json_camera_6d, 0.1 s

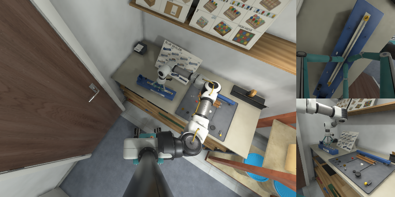R 114 -106 1146, -2 38 93, -51 79 -34, 13, tips 0 -13 168, 11 7 167, -11 6 167. Base. Camera 1103, 0 -36 -93
{"arm": {"position": [0.114, -0.106, 1.146], "rotation": [0.861, 0.478, -0.172, -0.508, 0.793, -0.336], "gripper": 0.013, "thumb": [0.000, -0.013, 0.168], "index": [0.011, 0.007, 0.167], "middle": [-0.011, 0.006, 0.167]}, "base": [0.000, 0.000, 0.000]}

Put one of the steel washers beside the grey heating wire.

{"arm": {"position": [0.125, -0.105, 1.142], "rotation": [0.857, 0.486, -0.174, -0.515, 0.788, -0.336], "gripper": 0.017, "thumb": [0.000, -0.016, 0.168], "index": [0.014, 0.009, 0.167], "middle": [-0.014, 0.008, 0.167]}, "base": [0.000, 0.000, 0.000]}
